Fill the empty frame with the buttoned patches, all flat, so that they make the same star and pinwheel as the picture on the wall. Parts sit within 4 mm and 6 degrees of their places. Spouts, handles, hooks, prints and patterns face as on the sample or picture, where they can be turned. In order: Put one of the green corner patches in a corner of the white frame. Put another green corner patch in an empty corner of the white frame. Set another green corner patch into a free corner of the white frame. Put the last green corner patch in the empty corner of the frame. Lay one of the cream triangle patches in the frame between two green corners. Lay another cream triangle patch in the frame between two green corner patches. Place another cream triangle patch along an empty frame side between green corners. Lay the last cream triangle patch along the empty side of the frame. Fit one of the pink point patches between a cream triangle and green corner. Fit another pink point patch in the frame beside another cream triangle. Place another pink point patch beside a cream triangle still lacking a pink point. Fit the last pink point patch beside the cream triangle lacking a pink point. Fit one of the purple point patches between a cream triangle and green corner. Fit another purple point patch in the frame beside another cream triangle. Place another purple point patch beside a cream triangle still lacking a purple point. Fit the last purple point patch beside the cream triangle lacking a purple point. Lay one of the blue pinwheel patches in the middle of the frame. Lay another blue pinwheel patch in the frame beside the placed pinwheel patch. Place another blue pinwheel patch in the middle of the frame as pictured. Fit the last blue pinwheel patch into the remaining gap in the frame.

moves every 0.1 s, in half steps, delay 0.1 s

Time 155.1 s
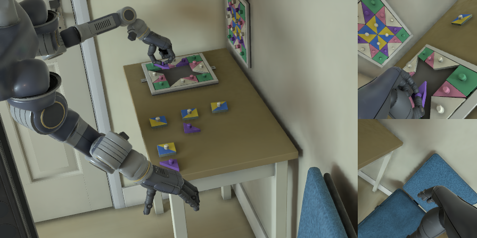C533 R473729505500600500598500521096t515488623i521606624m504606625r487607622l472604602e428721554 L462741723505600499400505502001t517466607i519444608m507457572r490460565l478461559e368694686

L493510502502500501500
hold
L498498499
hold
hold
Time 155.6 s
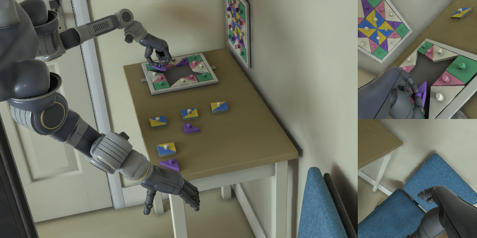C533 R473729505500600500598500521096t515488623i521606624m504606625r487607622l472604602e428721554 L460744725504600500400504502001t517466607i519444608m507457573r490460565l478461559e368696685

L499504497
L499510497500498500500
L499512497
L499510497
L491508497
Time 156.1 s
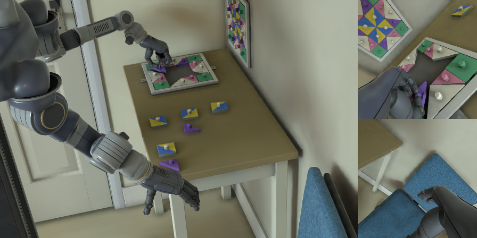C533 R473729505500600500598500521096t515488623i521606624m504606625r487607622l472604602e428721554 L460746725504600500400504501001t517466607i519444608m507457573r490460565l478461559e368696685

L482504498
L483504500
L492508499
hold
L499500497t500501500i500499500
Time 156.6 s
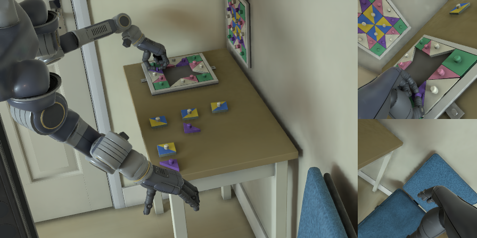C533 R473729505500600500598500521096t515488623i521606624m504606625r487607622l472604602e428721554 L457748725505600500400505501001t517466606i519444608m507457573r490460565l478461559e366698683

Lt500502500i500498500
Lt500504501i499496500
L499498497t500505501i499495500
Lt500506500i499493500
Lt500502500m500500501r500500501
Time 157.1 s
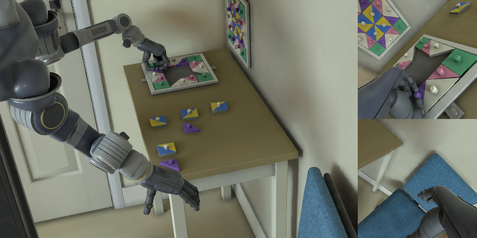C533 R473729505500600500598500521096t515488623i521606624m504606625r487607622l472604602e428721554 L457748725504600500400504502007t517470607i518440608m507457573r490460565l478461559e366698683

Lt501499500i500498500l500500501
L499492497t501499500i500498500
L499482496
L500470487
L506460472e487484506
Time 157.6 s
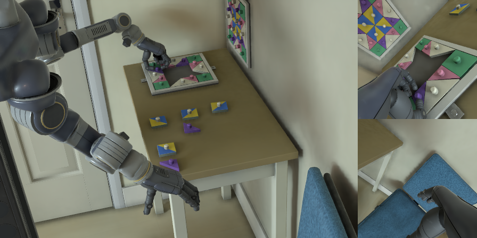C533 R473729505500600500598500521096t515488623i521606624m504606625r487607622l472604602e428721554 L457747725504600500400504502012t518472607i518434608m507457574r490460566l478461560e366698684

L511458451
L518470426500502500500
L525484407
L527492401e493510491
L526496399500502500500e498508493
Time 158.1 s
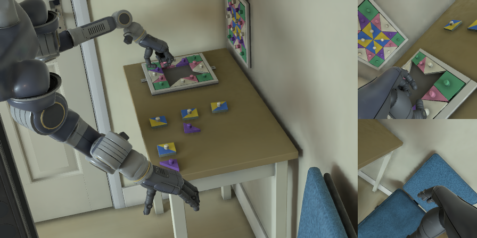C533 R473729505500600500598500521096t515488623i521606624m504606625r487607622l472604602e428721554 L461739710504600500400504502012t518472607i518434608m507457574r490460566l478461560e362697683

L526498399e504510495
L526500399e512514496
L525500401498502499500e518514496
L527498401e525514496
L527498401500502500500e533516497
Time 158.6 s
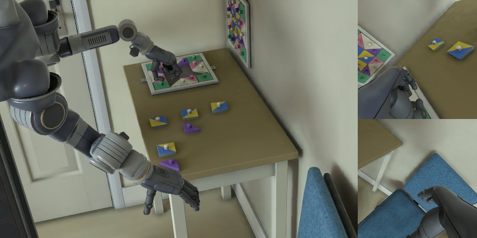C533 R473729505500600500598500521096t515488623i521606624m504606625r487607622l472604602e428721554 L469739682504600500400504504012t518472607i518434608m507457574r490460566l478461560e364700682

L526498399e539518497
L526498399500502500500e546518495
L525498401e551518493
L525498401e557520491
L525498401500502500500e564518489
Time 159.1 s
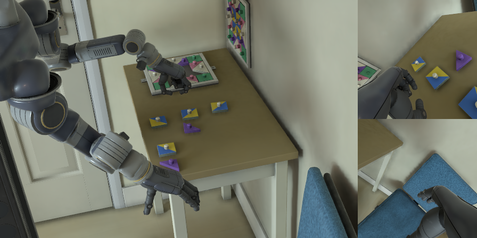C533 R473729505500600500598500521096t515488623i521606624m504606625r487607622l472604602e428721554 L476739656504600500400504505012t518472607i518434608m507457574r490460566l478461560e375705680

L525500401e569518485
L526504403e571516481
L524512409501502498500
L519518424
L511522451
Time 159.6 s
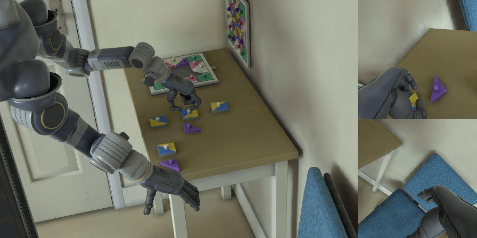C533 R473729505500600500598500521096t515488623i521606624m504606625r487607622l472604602e428721554 L484740629504600500400504507012t518472607i518434608m507457574r490460566l478461560e393710675

L504518476
L501510492
hold
hold
hold
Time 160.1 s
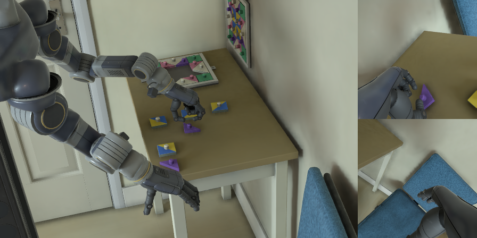C533 R473729505500600500598500521096t515488623i521606624m504606625r487607622l472604602e428721554 L486744622505600500400505507012t518472607i518434608m507457574r490460566l478461560e397712672

hold
hold
L497500501
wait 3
L499510497
L499520497
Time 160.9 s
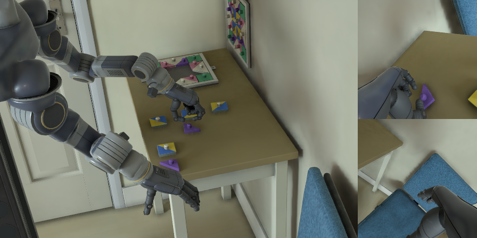C533 R473729505500600500598500521096t515488623i521606624m504606625r487607622l472604602e428721554 L486744623505600500400505507012t518472607i518434608m507457574r490460566l478461560e397712672

L498524499
L498524499t500495500i501505500
L498516499
L498506499i501506500
Lt500498500i500504500
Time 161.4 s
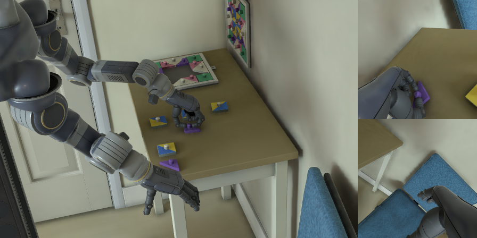C533 R473729505500600500598500521096t515488623i521606624m504606625r487607622l472604602e428721554 L486750622505600500400505507006t518468607i518438608m507457574r490460566l478461560e395714670

L498500499
Lt500502499i500501499
Lt500502499i500502499m500500498r500500499l501500499
Lt500500499i500503499m500500497r500500498l501500498
Lr500500497l500500497
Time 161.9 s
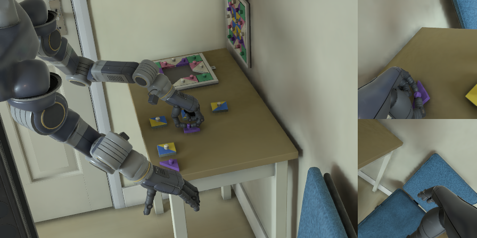C533 R473729505500600500598500521096t515488623i521606624m504606625r487607622l472604602e428721554 L486750623505600500400505507005t518468606i518442608m507457573r490460565l479461559e394715670

Lm500500498
Lt500499500i500502499r499499498
L498498499m500500499
L500492500t500499500
L499482502e509488510
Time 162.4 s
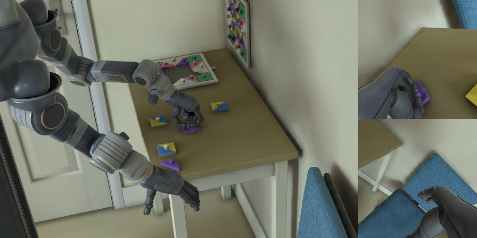C533 R473729505500600500598500521096t515488623i521606624m504606625r487607622l472604602e428721554 L486750623505600500400505507002t518467606i519444607m507457570r490459562l478461556e394715670

L499468508t500499500
L501456522i500501500
L503456550499498502500l501499499
L504462578t500499500i500502500
L506476596500496500500e470472532
